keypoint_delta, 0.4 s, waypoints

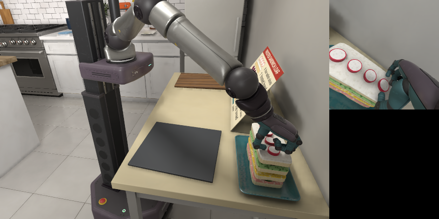R 291 407 482, 0 100 0, 98 0 -21, 26, tips 17 19 107, 16 75 108, 6 43 74, -10 40 66, -22 39 59. Base. Camera 522, -2 47 88, 100 4 0

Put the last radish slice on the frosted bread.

R501476500494501501503501499t500500500i500500500m500500500r500500499l500500500 B500500500
